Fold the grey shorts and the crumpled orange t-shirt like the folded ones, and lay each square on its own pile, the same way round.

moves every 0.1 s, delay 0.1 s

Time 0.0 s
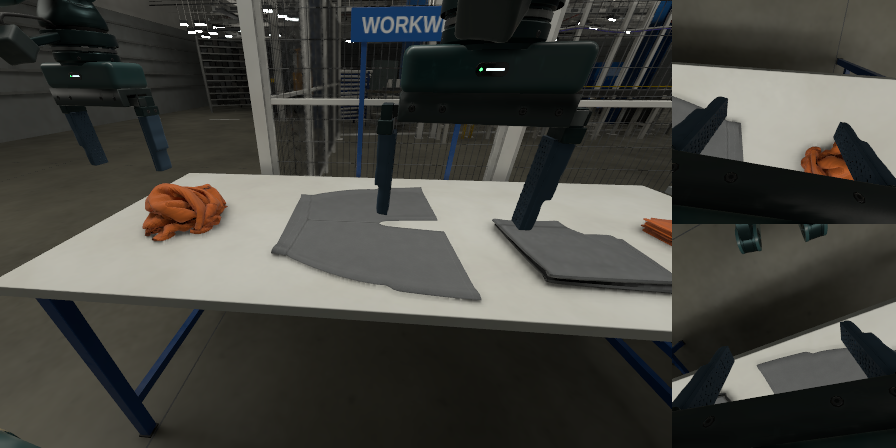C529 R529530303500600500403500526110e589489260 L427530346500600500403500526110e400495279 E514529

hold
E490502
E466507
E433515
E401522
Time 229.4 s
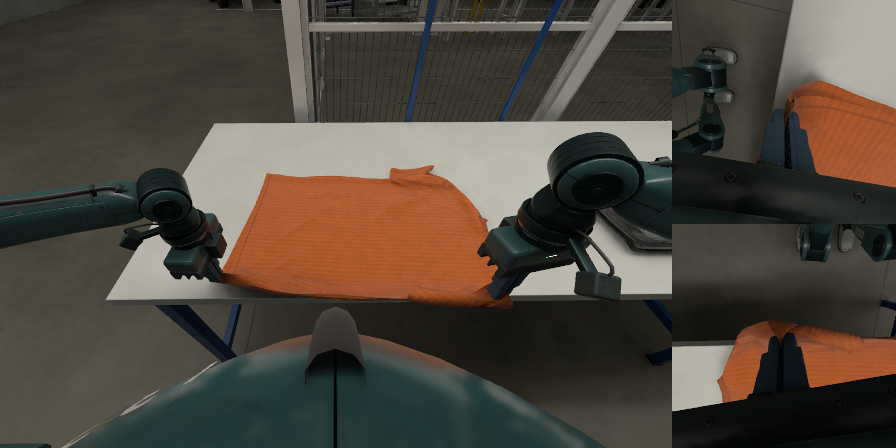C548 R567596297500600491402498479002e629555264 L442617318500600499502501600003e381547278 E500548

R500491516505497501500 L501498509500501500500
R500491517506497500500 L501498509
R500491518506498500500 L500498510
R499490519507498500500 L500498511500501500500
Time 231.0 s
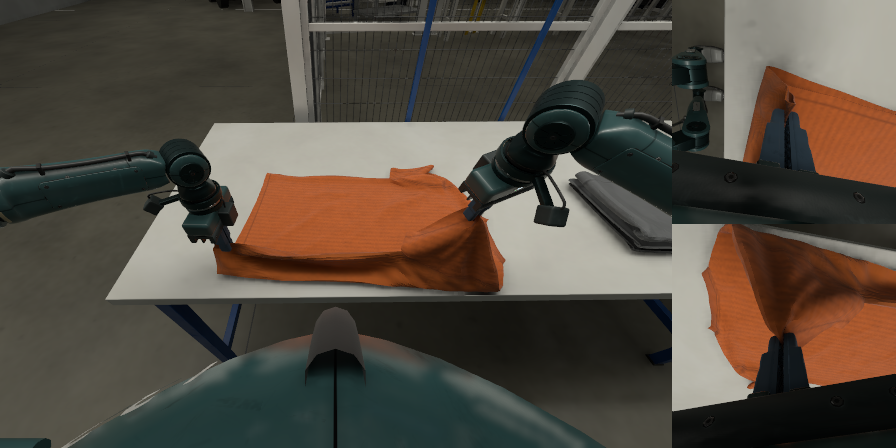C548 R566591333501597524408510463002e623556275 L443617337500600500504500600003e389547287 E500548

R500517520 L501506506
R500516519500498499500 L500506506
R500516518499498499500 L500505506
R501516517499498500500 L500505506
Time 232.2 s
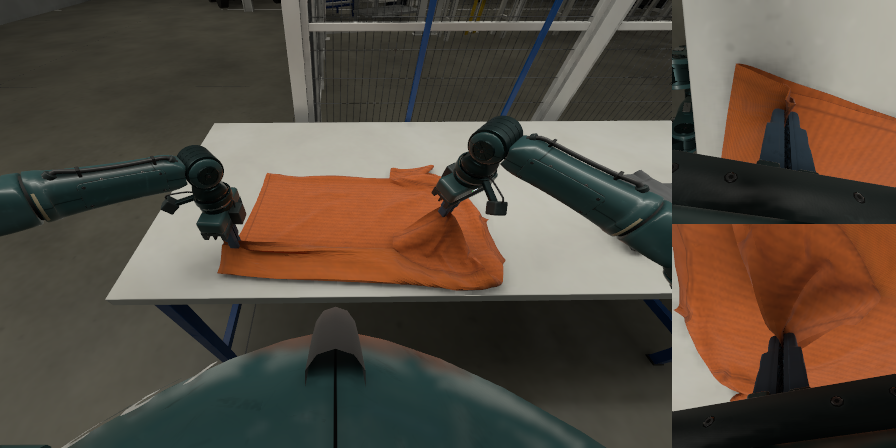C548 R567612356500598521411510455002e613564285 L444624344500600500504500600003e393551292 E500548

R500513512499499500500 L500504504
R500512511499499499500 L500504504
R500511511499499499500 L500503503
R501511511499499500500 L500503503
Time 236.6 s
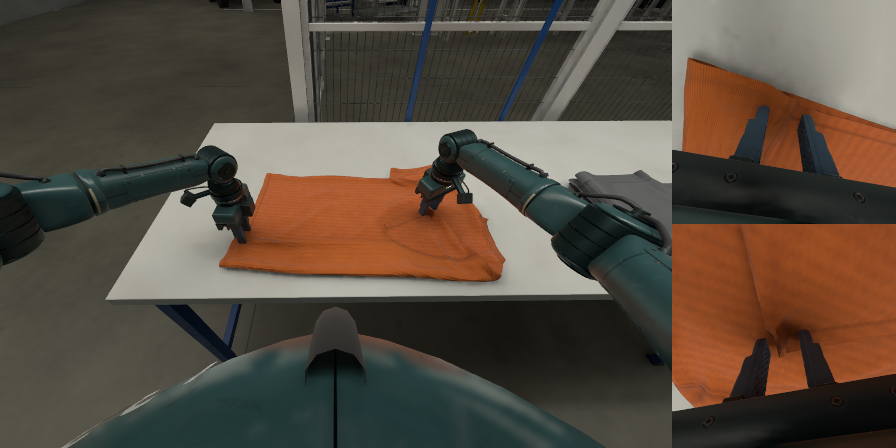C548 R568632377500599511413506451031e589568300 L444631358500600500504500600031e404556298 E500548

R501487502499498500500 L500497521
R502485502499495500500 L500494517
R504481502499492499500 L500486513
R507479502498490499500 L501479509
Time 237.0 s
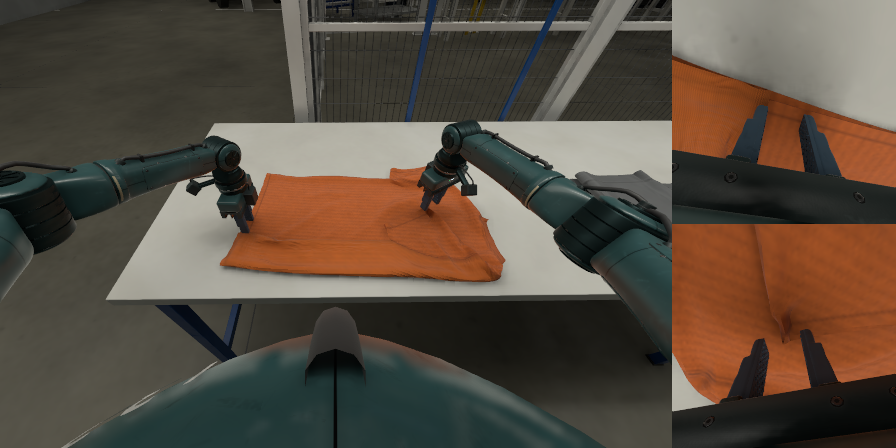C548 R569626378500600510415505448034e590565301 L444630366501600499504501600034e411555302 E500548

R508479501498489499500 L502476507
R508481501498489499503 L501478505500500501503
R509482501498488499500 L501479505
R509485500497488499500 L501482504
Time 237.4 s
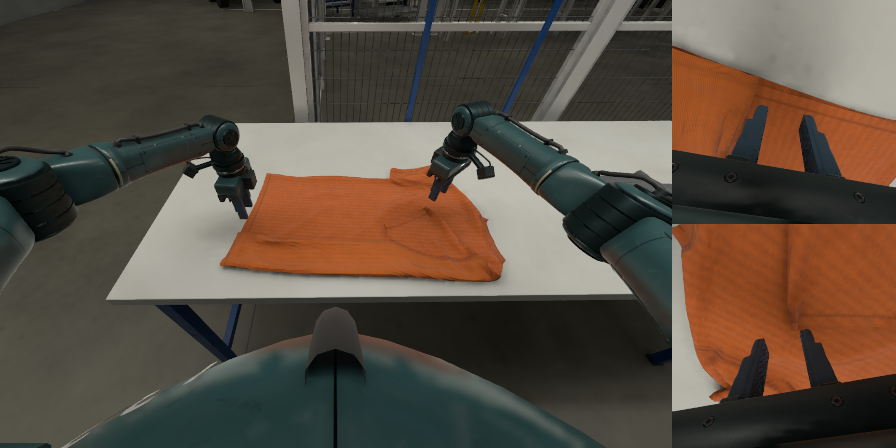C548 R572617379500600507425505434034e590560302 L445621369500600500504500600035e412551304 E500548

R509486500497489500500 L501483504
R509488500498489500500 L502484503
R509489500498490499500 L501485502
R510490500498491499500 L501486502
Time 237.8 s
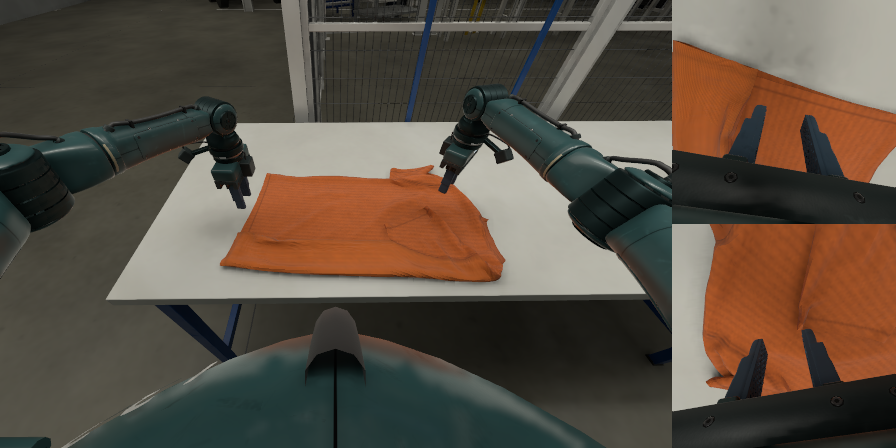C548 R576611379499600503438502422037e590556303 L446613371500600500504500600037e413548305 E500548

R509491500499491500500 L501487502
R508493500499493500500 L501488501
R505496500499496499500 L501492501
R501498500 Le500495500
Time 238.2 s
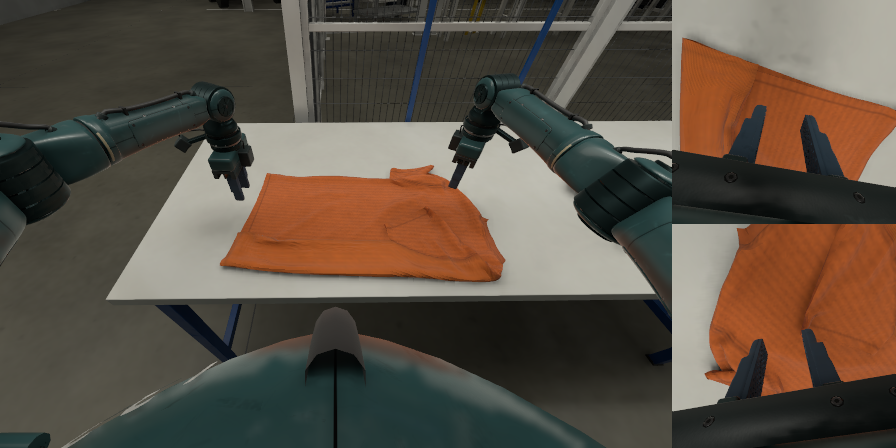C548 R580607378500600501447500415037e590554304 L446608372500600500504500600037e413546305 E500548

Re501497500
R500500500500500500500
R500500500
hold
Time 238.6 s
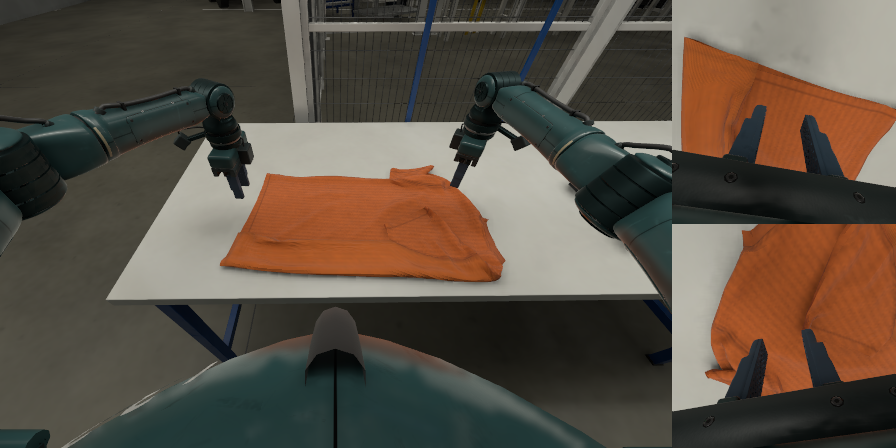C548 R581607378500600500449500414037e590553304 L446606372500600500504500600037e413544305 E500548

hold
B504499500
B514498500
B527496500
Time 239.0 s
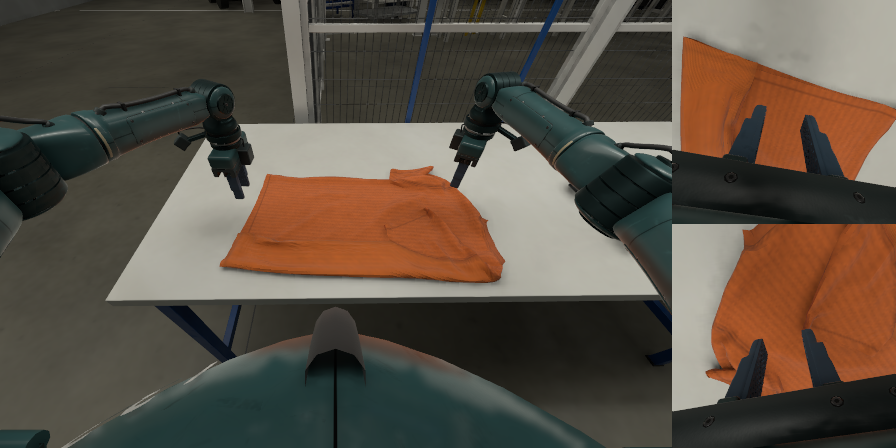C548 R581606379500600500449500414037e590553304 L446606372500600500505500600037e413544305 E500548

B540494499
B550493499
L500501501 B557492499
B558492499
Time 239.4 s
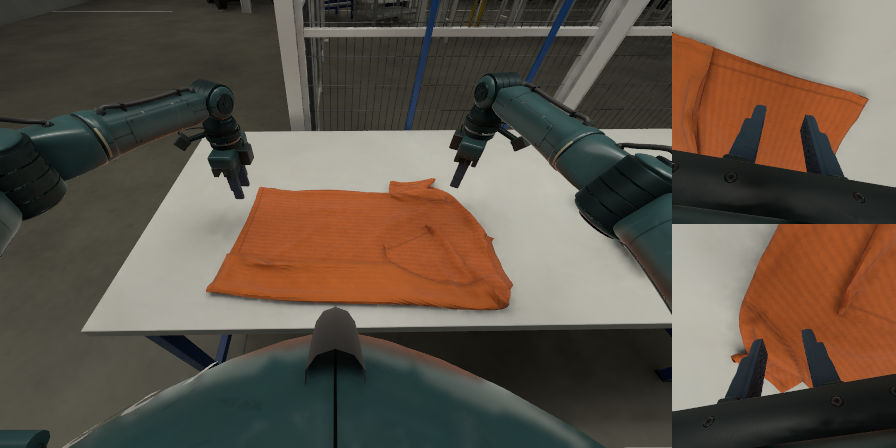C548 R581607379500600500449500414037e590553304 L446606372500600500505500600037e413544305 E500548

B556492499
B550493500
B541494500
B530496500
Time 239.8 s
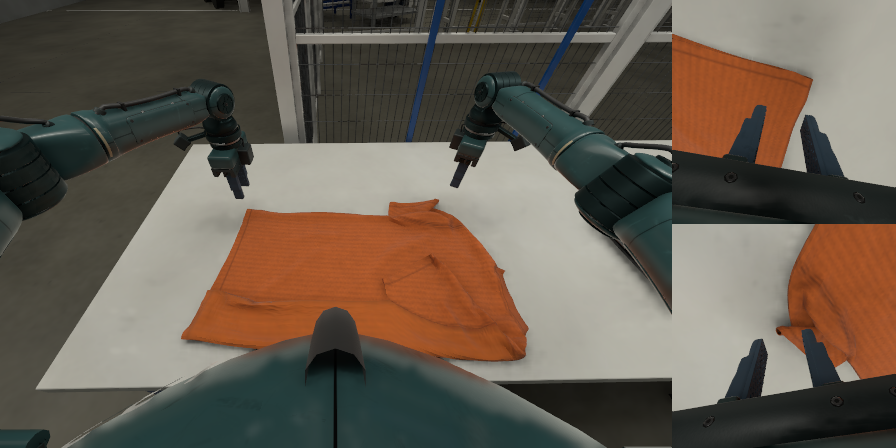C548 R581607378500600500449500414037e590553304 L446607372500600499504501600037e413544305 E500548

B516498499
hold
hold
hold
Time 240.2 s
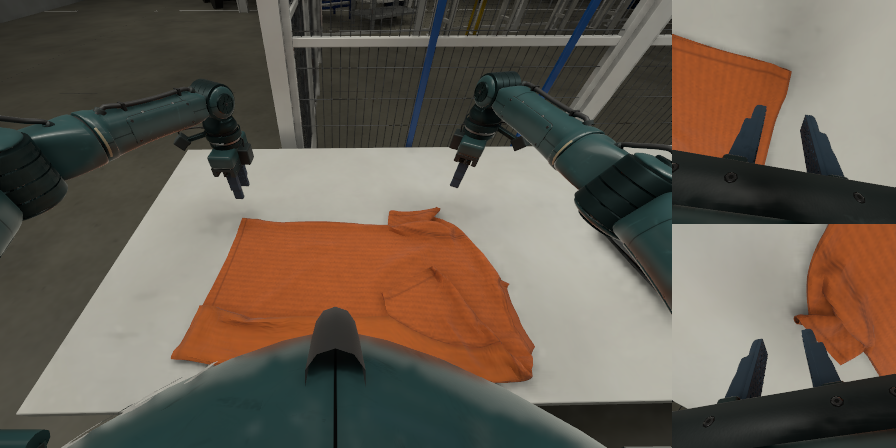C548 R581607378500600500449500414037e590553304 L446607372500600499504501600037e413544305 E500548

hold
hold
hold
hold
R497504499500496500500 L499504500
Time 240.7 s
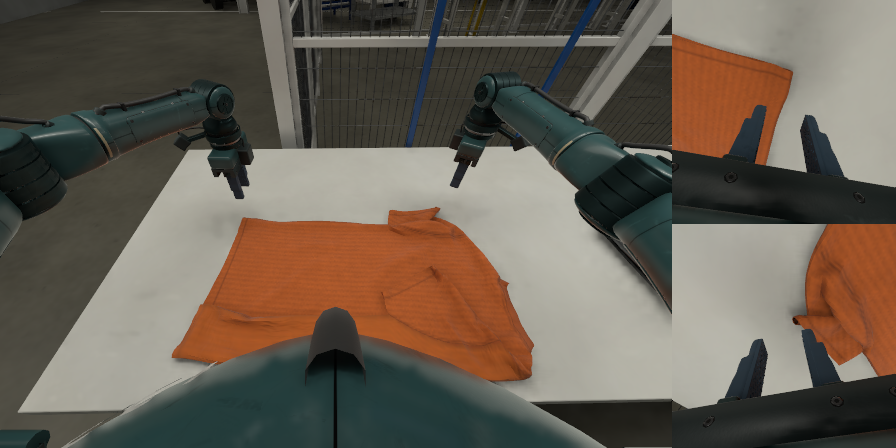C548 R581607379500600500449500414037e590553304 L446607372500600500505500600037e413544305 E500548

R494507497500492500503 L499509500
R493509496500490500500 L498511499500499500500
R492510496500489500500 L498511499
R492511496500488500500 L498513499500499500500
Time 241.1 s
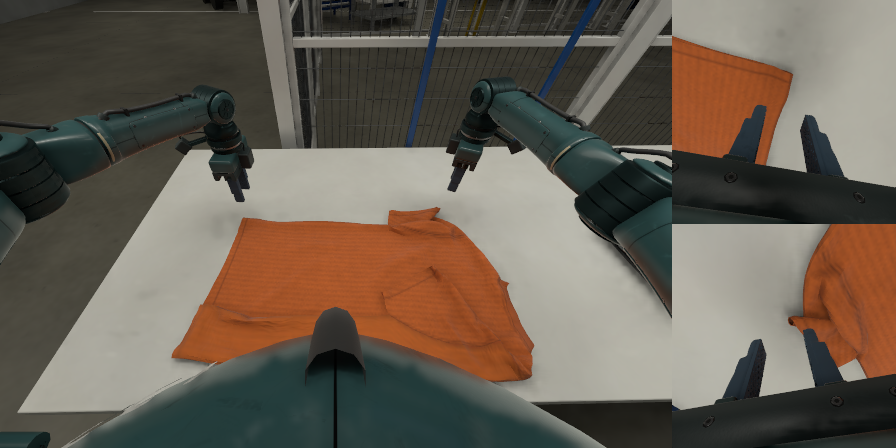C548 R579609377500600500458500409040e591554303 L446610372500600500504500600037e413546305 E500548

R492512497500487500500 L499514499
R492514497500486500500 L499515499500499500500
R492516497500484500500 L498517500500498500500
R495516497500484500500 L498517500
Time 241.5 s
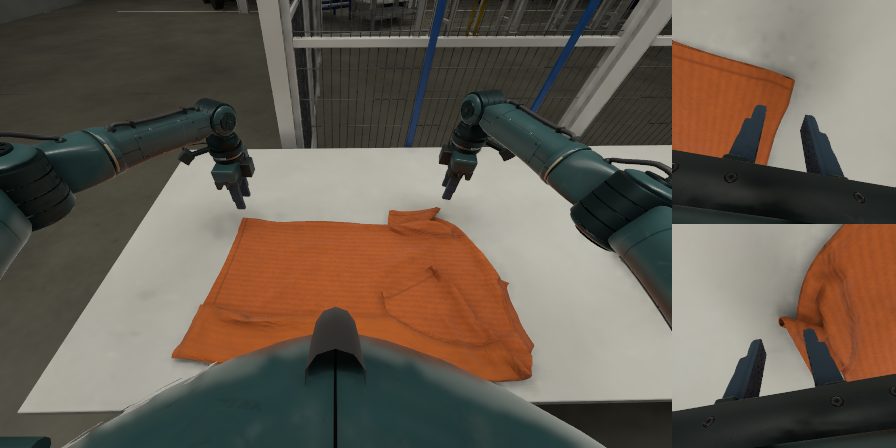C548 R575615376500600500477500403040e591558303 L445616371500600499502501600037e413549305 E500548

R497516498500485500500 L499517500501499500500
R498517499500490500500 L500517500
R499517500500495500500 L500518500
R500516501 L500517500
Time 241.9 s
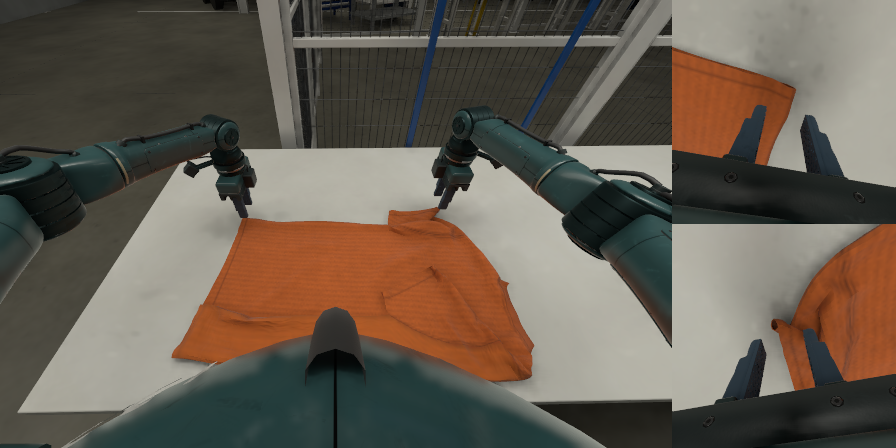C548 R573622375500600500498500400040e590561302 L444623371500600500501500600037e414553305 E500548

R500516500 L500515500
R500514500 L500514499
R500513500 L500512500
R500512500 L500511500
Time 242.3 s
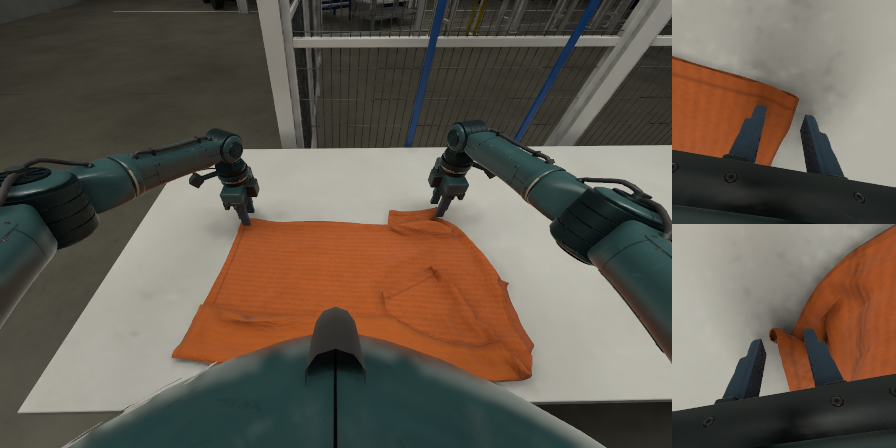C548 R573629375500600500500500400040e587563302 L444630371500600500501500600037e416556304 E500548

R500511500 L500510500
R500506500 L500506500
hold
hold
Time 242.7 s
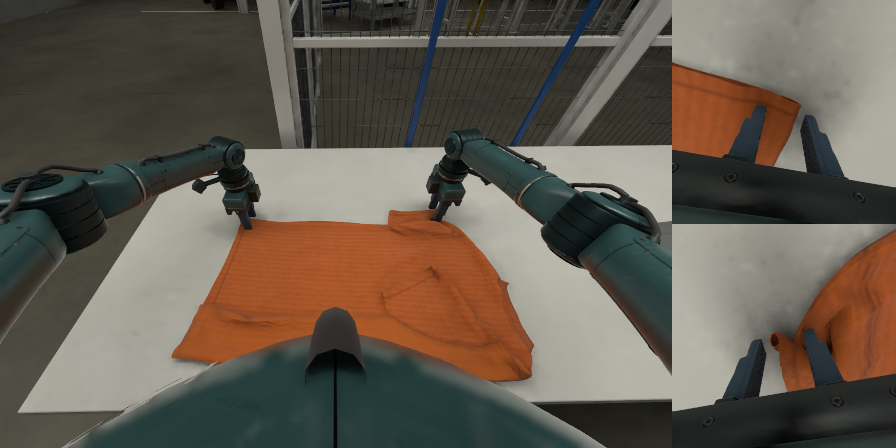C548 R573633375500600500500500400040e586565302 L444634371500600500501500600037e417558305 E500548

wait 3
R500500500500500500491 L500502500500500500494
R500500501
L500502499
hold
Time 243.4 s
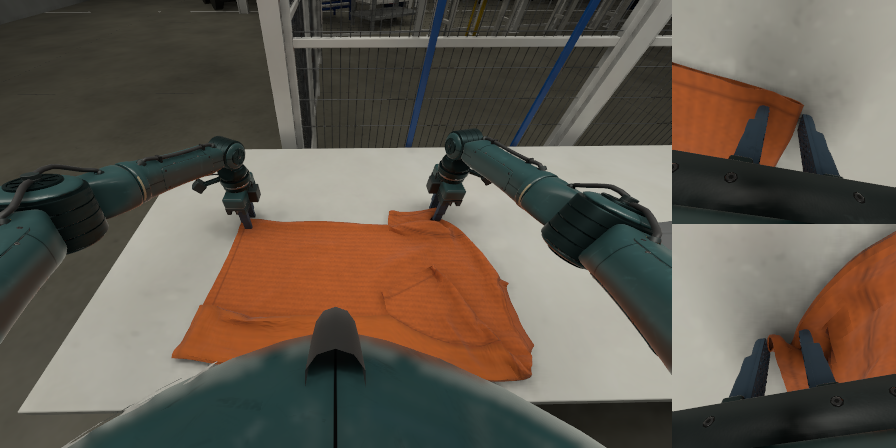C548 R573633375500600500500500400031e586565302 L444634371500600500501500600031e417558305 E500548

R500500500500500500490 L500502499500500500490
R500500500500500500490
R500501500500500500495 L500502499500500500495
R500501501 L500502499e499497500
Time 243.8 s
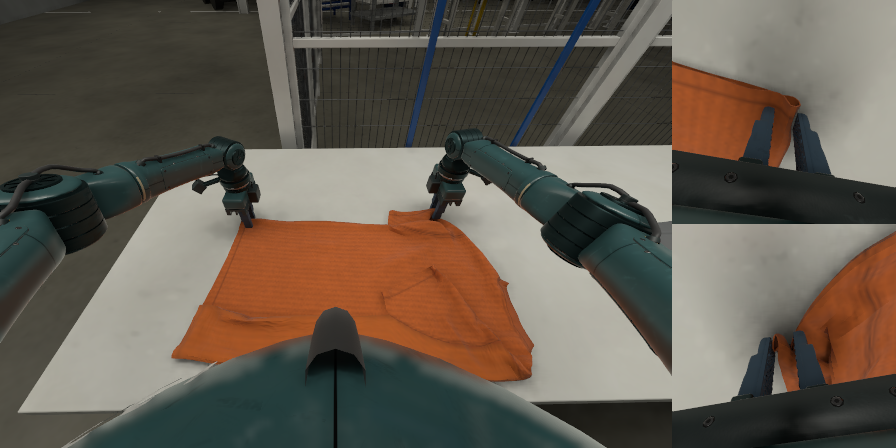C548 R573633375500600500500500400021e586565302 L444634371500600500501500600021e417558305 E500548

L500502499
hold
hold
R499500500500500500494 L500502499500500500494
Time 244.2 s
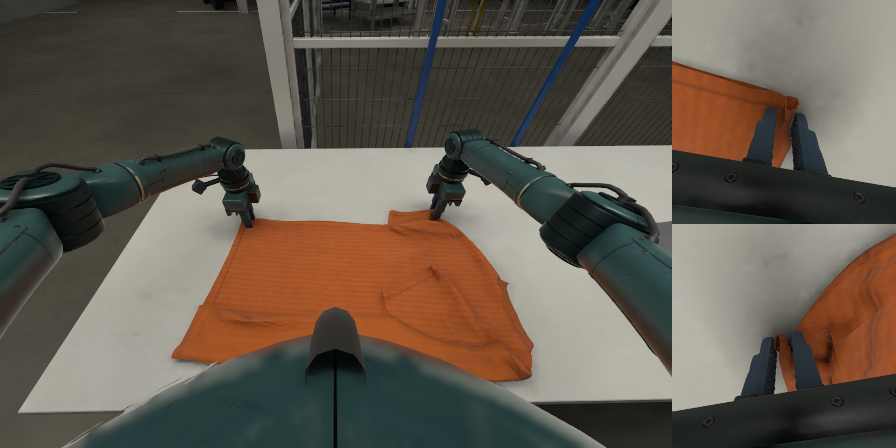C548 R573634375500600500500500400017e585565303 L444634371500600500501500600018e416558305 E500548

hold
hold
L500502499
R501500501500500500496 L500502499500500500496
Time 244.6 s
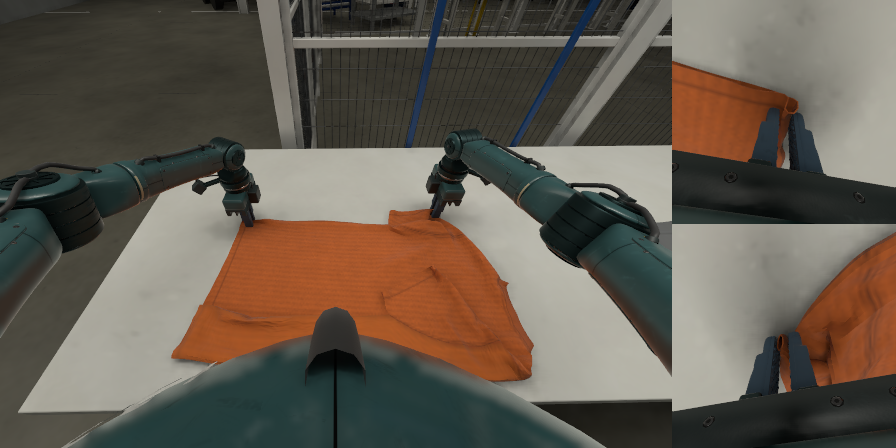C548 R573634375500600500500500400011e585565303 L444634371500600500501500600012e416558305 E500548

L499502499
R499500501500500500503 L499502499
hold
R500500500500500500497
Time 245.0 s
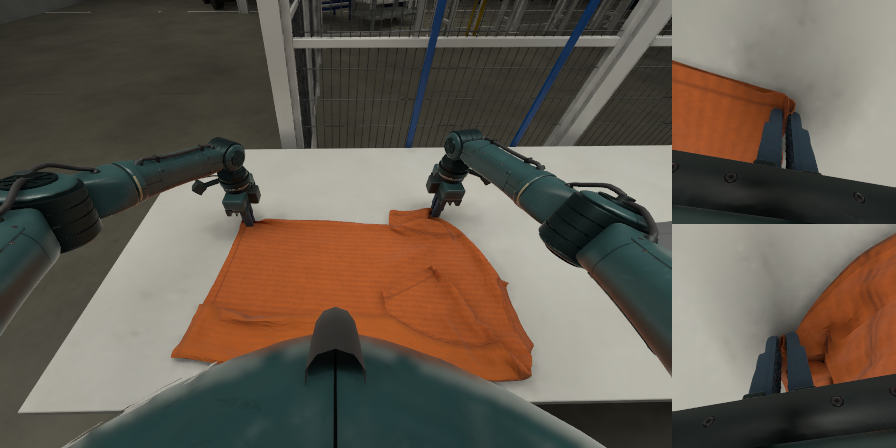C548 R573634376500600500500500400008e585565303 L444634370500600500501500600006e416558304 E500548

L499502499500500500495
hold
L499502498
hold
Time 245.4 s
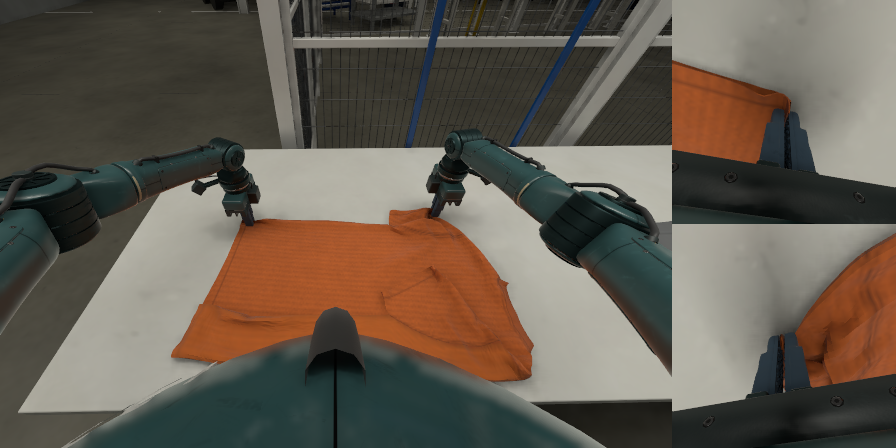C548 R573634376500600500500500400004e585565303 L444634370500600501501499600003e415558304 E500548

R500500501500500500490
hold
hold
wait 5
R499501499
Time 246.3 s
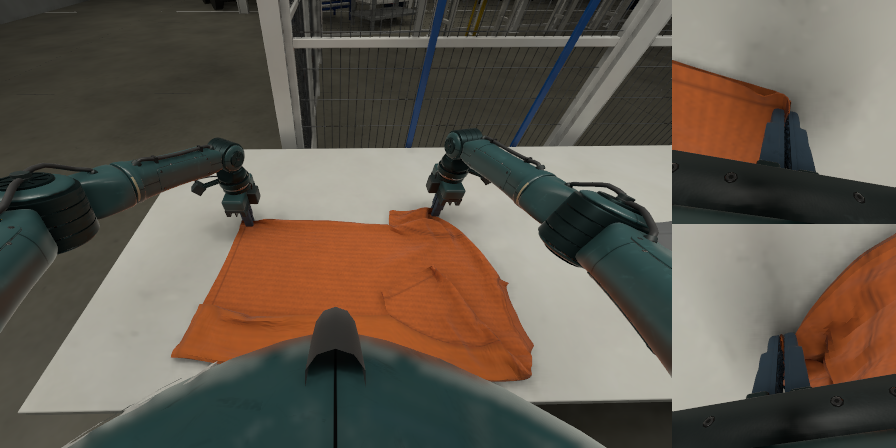C548 R573633376500600500500500400004e585565303 L444634370500600501501499600003e415558304 E500548

hold
hold
hold
R500496501 L500500499
R499492501 L500499498
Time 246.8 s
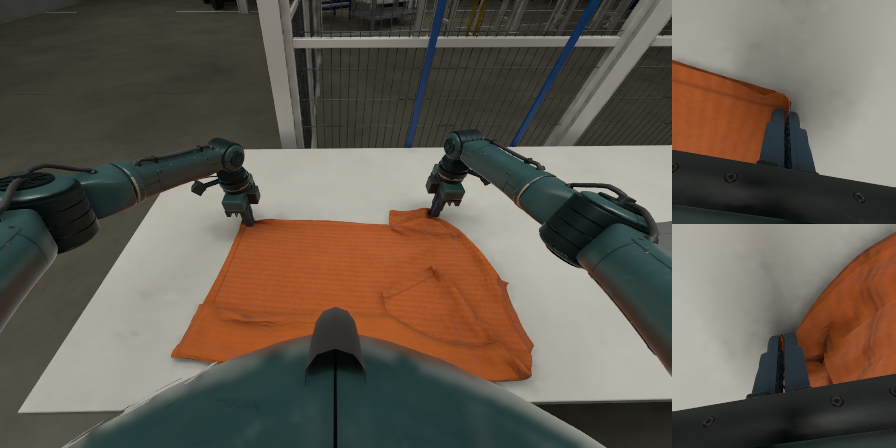C548 R573634375500600500500500400004e585565303 L444634370500600501501499600003e415558304 E500548

R498490501500501500500 L499498498
R499490501 L499496498500501500500
R499489501500501500500 L500495497
R498488501 L500496497500501500500
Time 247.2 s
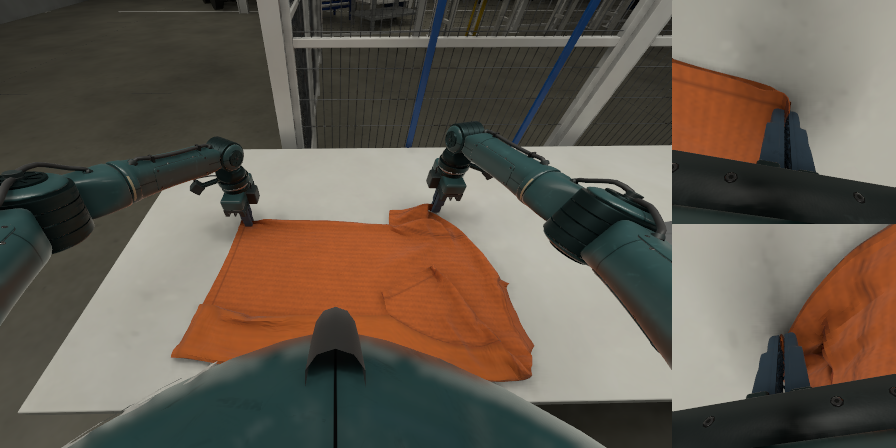C548 R573629376500600500498500400004e586564303 L444633369500600501502499600003e414557304 E500548

R497487500500501500500 L500496497
R497487500 L500495498499501500500
R497486500500501500500 L500495497
R498485500500502500500 L500495497500501500500
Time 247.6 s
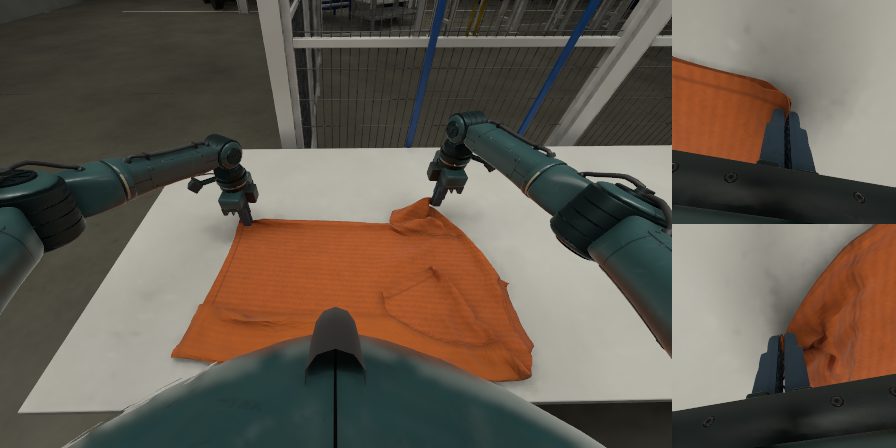C548 R571624376500600500497500400004e587562303 L444631368500600500503500600003e412556303 E500548

R498485499500503500500 L500495497
R497485498500503500500e506492500 L500495496
R497485497500502500500 L500495496
R497485497500502500500 L500496497
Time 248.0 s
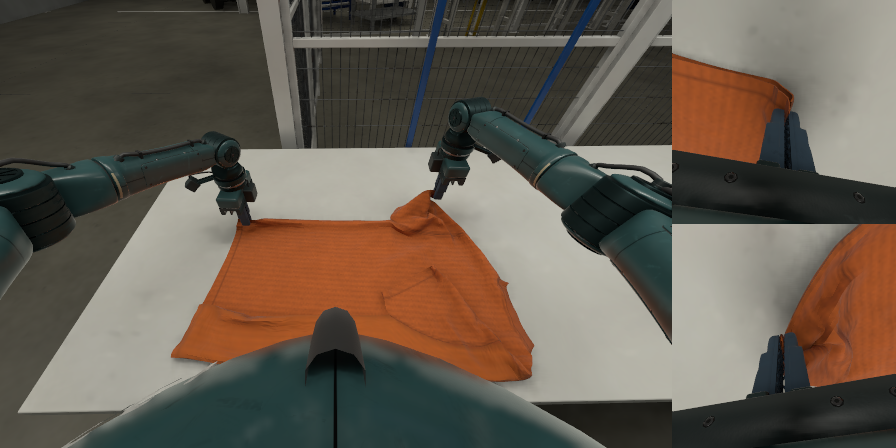C548 R570616375500600500493500400004e589559303 L444629366500600500504500600003e410555302 E500548

R497486496499503500500 L500496497
R497487496499503500500 L500496497
R497488496500502500500 L499497497
R497489496500502501500 L500497497
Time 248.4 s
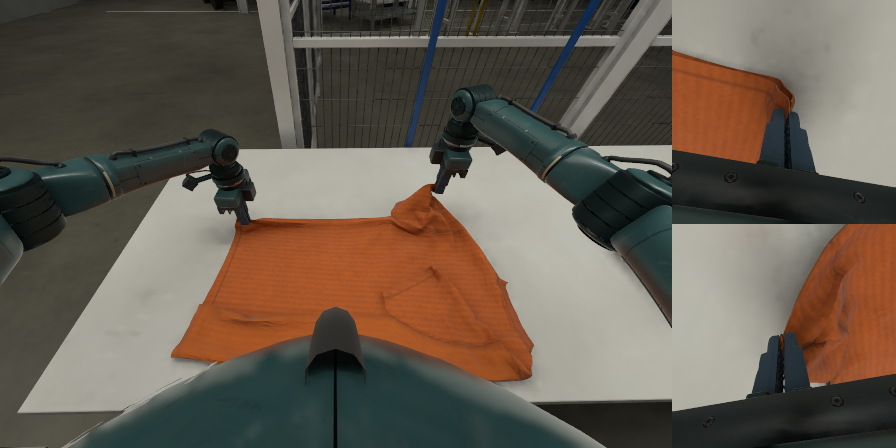C548 R569610374500600500489500401004e591557303 L444627365500600500504500600003e408554302 E500548

R498490495500502501500 L500497497
R498490495 L500498498
R498491496500502500500 L500498498
R498492497 L500498498
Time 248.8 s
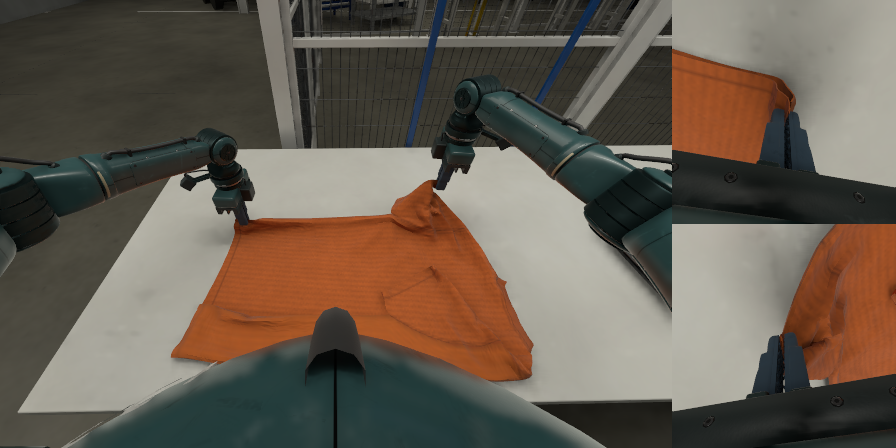C548 R568606372500600500487500401004e594556302 L444626364500600500503500600003e407553301 E500548

R499495498
hold
hold
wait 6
R499496497 L500498498
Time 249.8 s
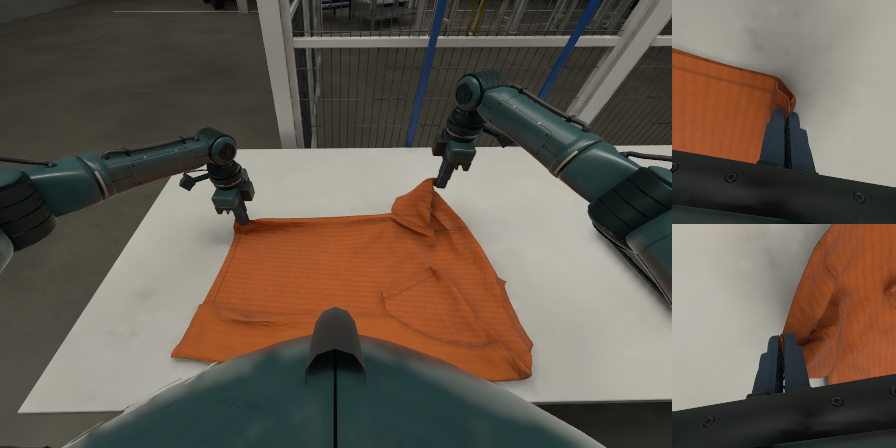C548 R567604371500600500486500401004e595555301 L444625363500600500504500600003e407553301 E500548

R498491493 L499497496
R498489492 L499496496
R498490492 L500496497
R498490492 L500496497
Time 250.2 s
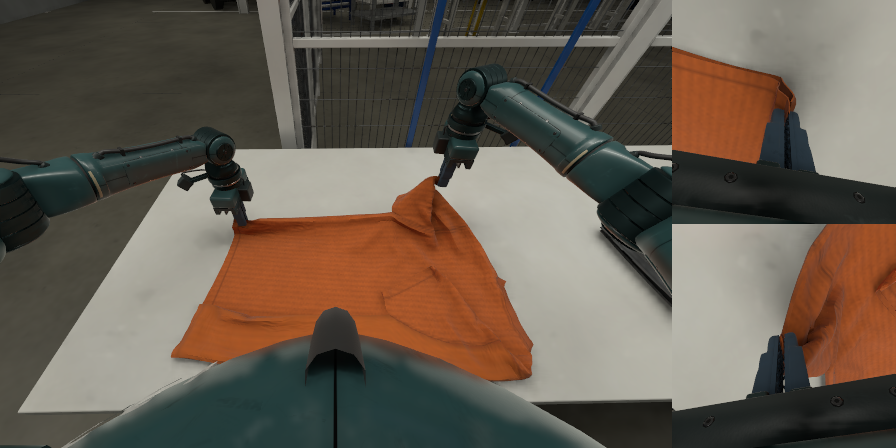C548 R567601369500600500486500401004e597555300 L444624362500600500504500600003e405552300 E500548

R498490492 L500496496
R498490491 L499496496
R498490490 L499497496
R498490490 L500497496
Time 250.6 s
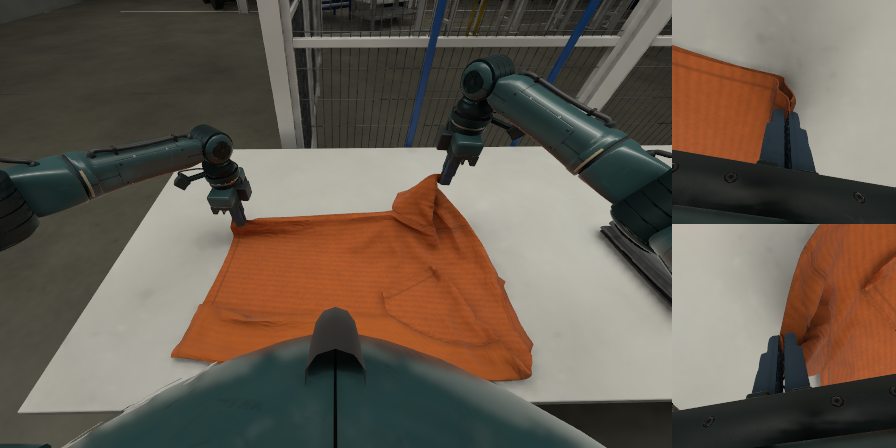C548 R566596365500600500486500401004e599554299 L444622360500600500504500600003e403551299 E500548

R497490490 L500496495
R498491489 L499496495
R498491488 L499496495
R498491487e508495496 L500496495
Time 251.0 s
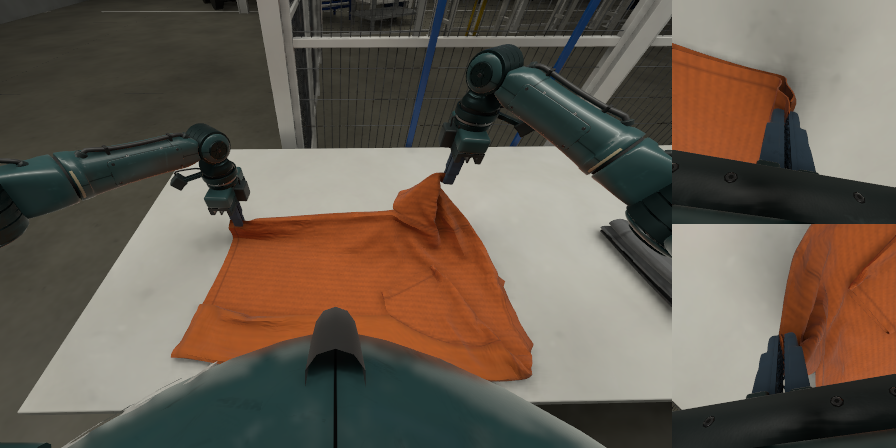C548 R565592361500600500486500401004e602553297 L443621358500600500503500600003e402551298 E500548

R498491486 L500496494e495494497
R498491484500499500500 L499496494
R497491483e510493494 L500495494
R497491483500499500500e511491493 L500496493
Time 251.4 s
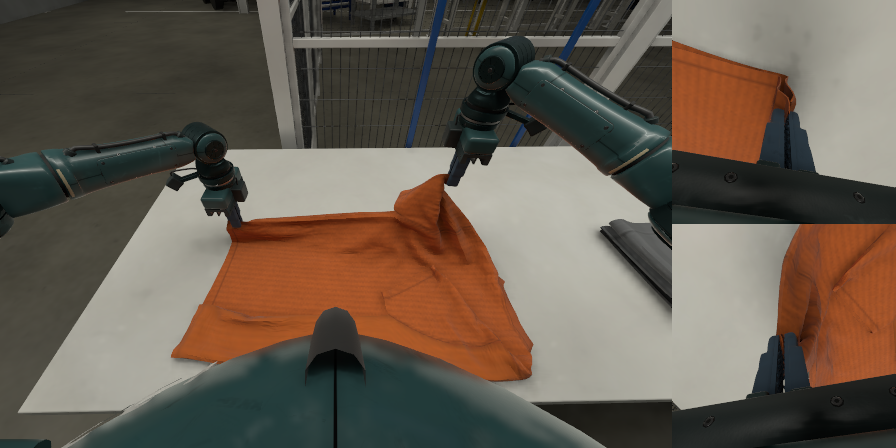C548 R564588354500600500487500401004e606552295 L443619356500600500503500600003e400549297 E500548

R498491482e510493493 L499496493
R497492481499499500500e510492493 L499496493
R497494481e511490492 L500497493
R498497481500499500500e510493492 L500498493
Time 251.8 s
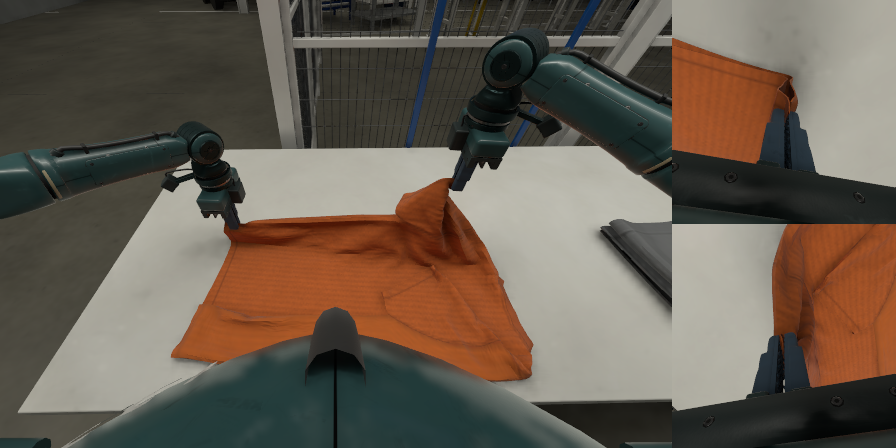C548 R562585346500600500488500401004e611548292 L443617353500600500504500600003e397548295 E500548

R498500481500498500500 L499499494
R498504481499498500500 L499501494
R498508481499498500500 L500502494
R498512482500497500500 L500504493
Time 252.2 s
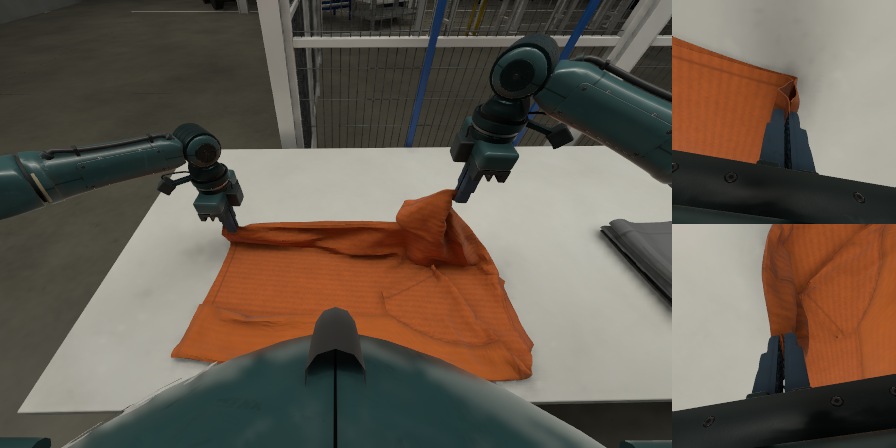C548 R561585338500600500490500400004e615547288 L443617350500600500504500600003e395547294 E500548

R498515482500497501500 L499505494
R499516482500498501500 L499505494
R499516483500498500500 L499504494
R499515484500498500500 L499504494
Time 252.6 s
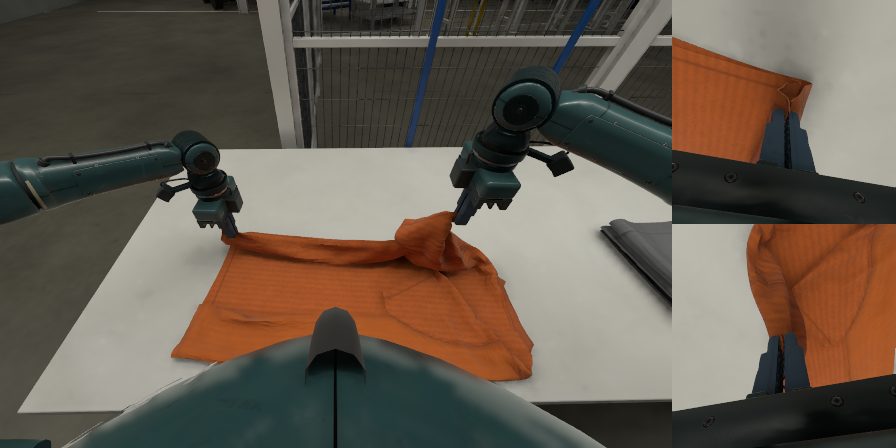C548 R561591329500600500495500400004e618550283 L443619347500600500504500600003e394548292 E500548

R499515484499498500500 L500504495
R499515484500498500500 L500504495
R500515484500498500500 L499504495
R500514485500498500500 L499504496
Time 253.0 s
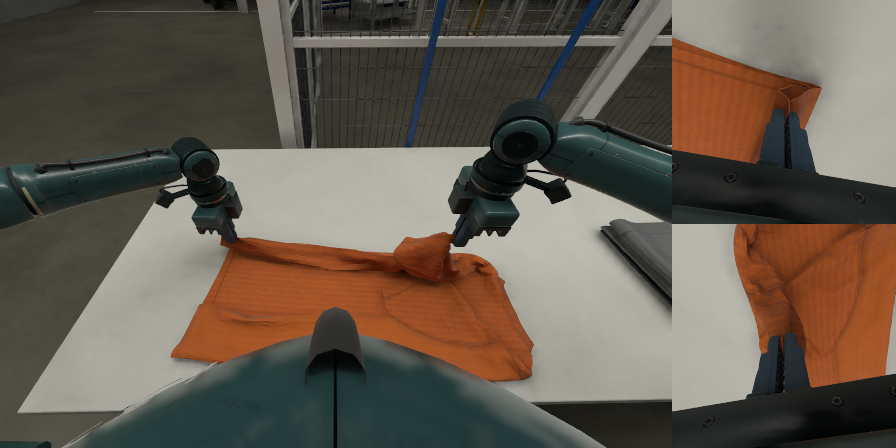C548 R560597322500600500498500400004e621552280 L442620345500600500504500600003e393549291 E500548

R500514486500498500500 L500504496
R500514486500498500500 L500504496
R499514486 L500504496
R499514486500498500500 L500504496
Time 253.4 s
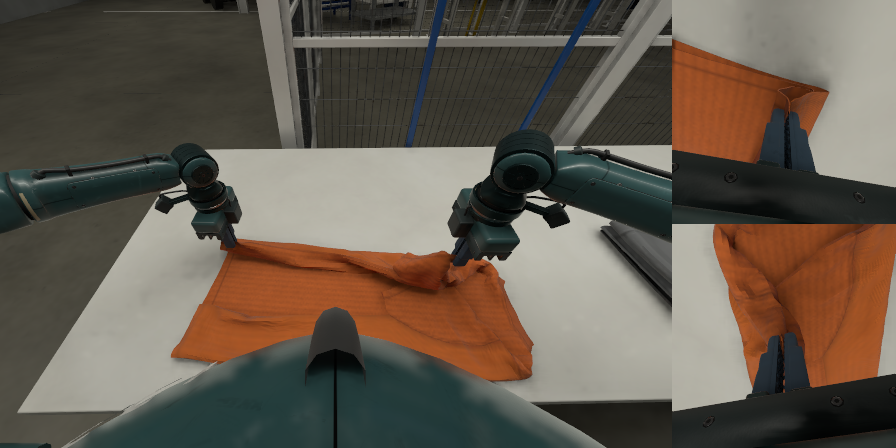C548 R560604315500600500501500400004e623554276 L442622343500600500504500600003e392550290 E500548

R500514487 L499504496
R500513488500499500500 L499503496
R500512489500499500500 L500503496
R500512489500498500500 L500503497
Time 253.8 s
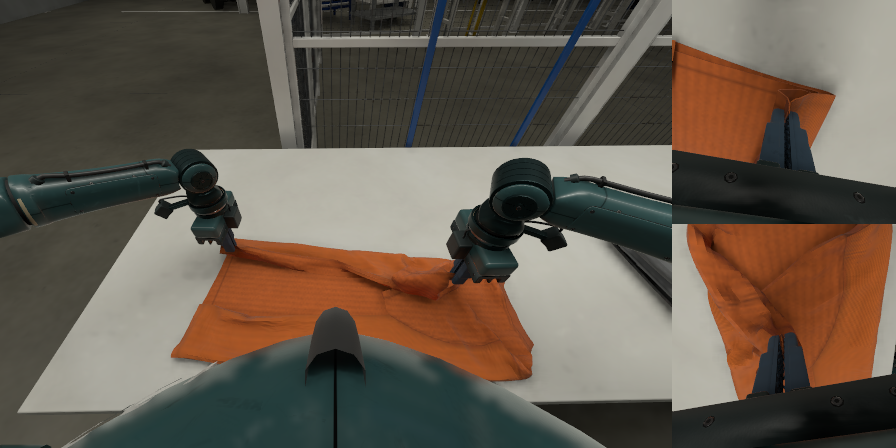C548 R560610309500600500503500400004e625556272 L442624341500600500504500600003e391550289 E500548

R500512489 L499503497
R499511489500499500500 L499503497
R500510490 L500503498
R500510490499498500500 L500503498
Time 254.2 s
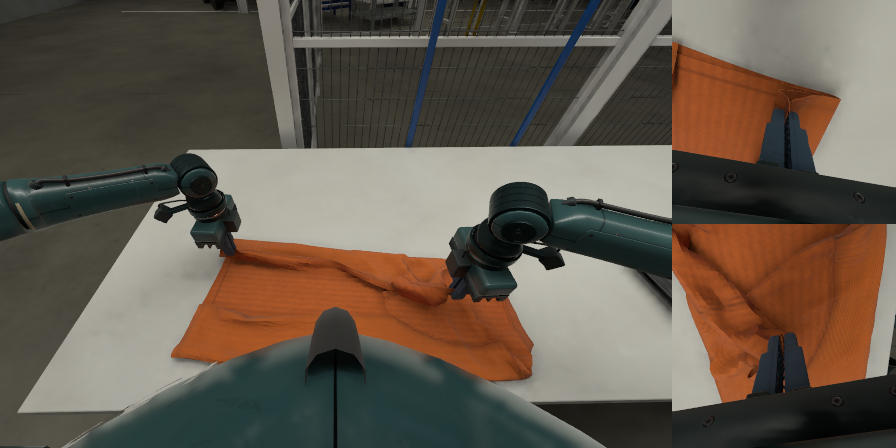C548 R560615305500600501505501400004e626557270 L442625340500600500503500600003e390551289 E500548

R500510491 L500503497
R500510492500499500500 L500503497
R500510491500499500500 L500503498
R500510491 L499503498
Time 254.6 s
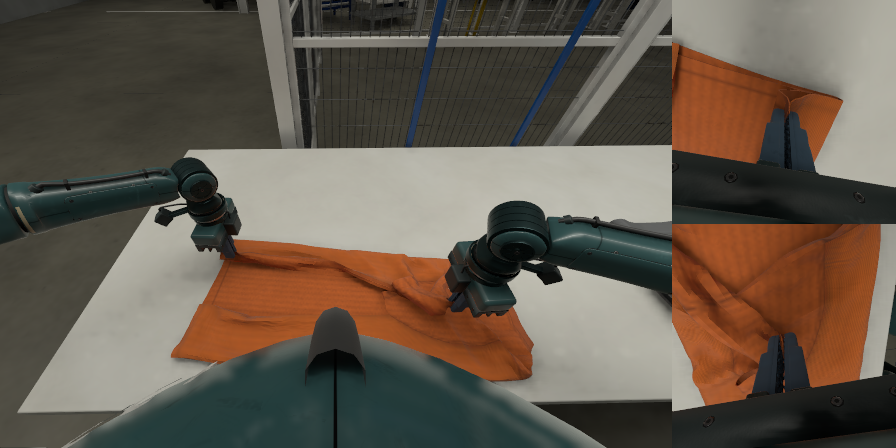C548 R560619301500600500506500400004e627559268 L442626339500600500504500600003e390551288 E500548

R500509492500499500500 L499503498
R500509492 L500502498
R500508493500499500500 L500502498
R500505495
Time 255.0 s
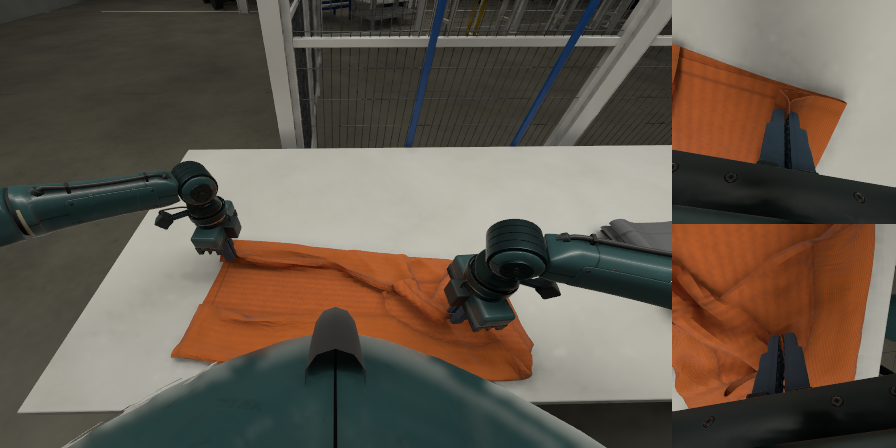C548 R559624297500600500508500400004e627560266 L442628338500600500504500600003e390552288 E500548

hold
hold
hold
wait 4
R500502498500498500500 L499501497
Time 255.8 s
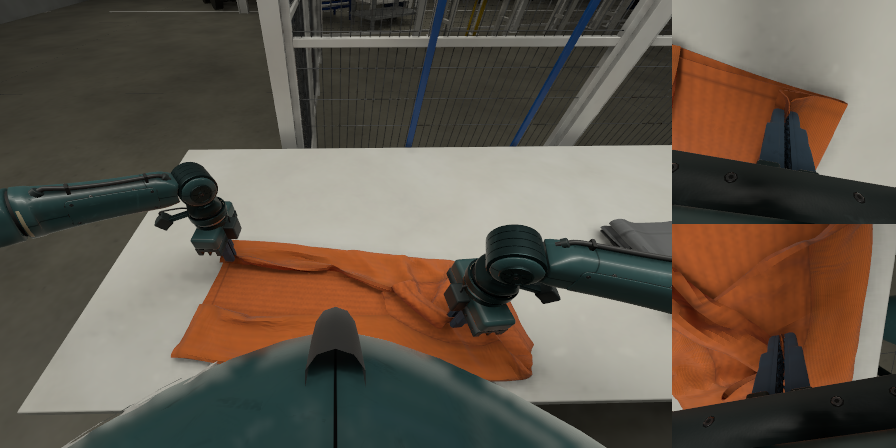C548 R559625296500600500508500400004e627560265 L441628338500600500504500600003e390552288 E500548

R501505496500497500500 L498502494
R502506495500496500500 L498503492
R501507494500495500500 L498503491
R501508493500493500500 L498503490
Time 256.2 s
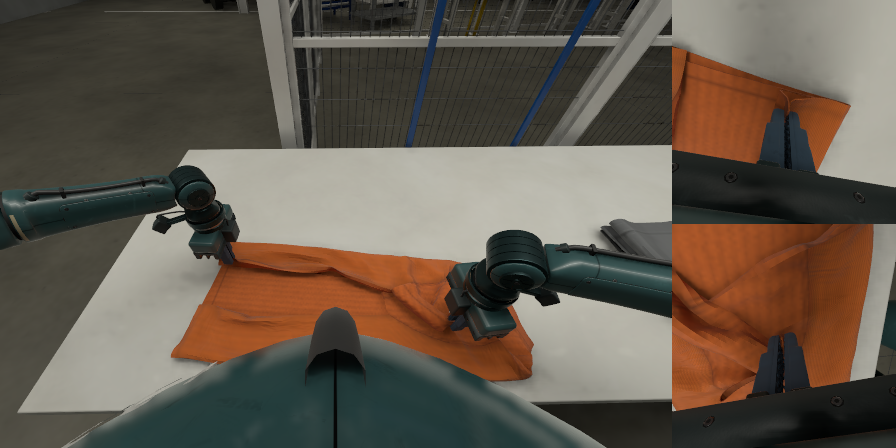C548 R560626295500600500511500401004e628560264 L441628336500600500503500600003e389552286 E500548

R502508493500492500500 L498504490
R502507493500493500500 L498504490
R501507494501493500500 L498504491
R500506495500493500500 L498503493
